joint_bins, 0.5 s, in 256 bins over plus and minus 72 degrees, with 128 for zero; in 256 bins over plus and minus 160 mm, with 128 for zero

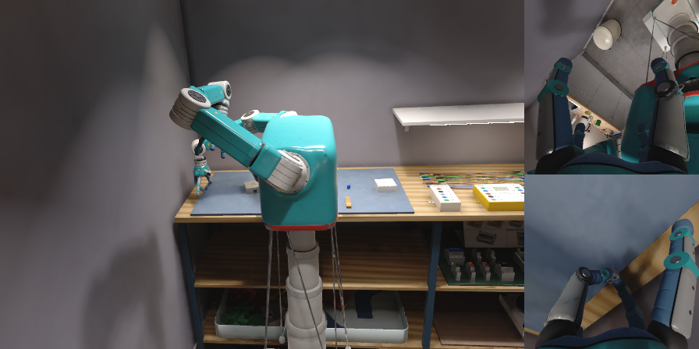R joints 59 67 -75 72 -89 70 -159, 500 -471 58, -1 0 -100, 100 -8 -1, 4, tips 0 -8 121, 92 0 112, 0 10 122, -90 0 114. L joints 125 27 -74 100 -50 115 9, 272 60 425, 1 50 -87, -1 -87 -50, 126, tips 0 73 123, 73 0 123, 0 -73 123, -73 0 123. Torso joints 536. Base. Camera -60 1369 864, 13 -92 -37, -99 -11 -7

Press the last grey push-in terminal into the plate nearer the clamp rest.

124 149 130 166 125 126 229 0 128 128 129 123 128 132 128 128 128 135 128 132 128 128 128 128 128 128 128 255 128 128 128 128 128 128 128 128 128 128 128 128 128 128 128 128
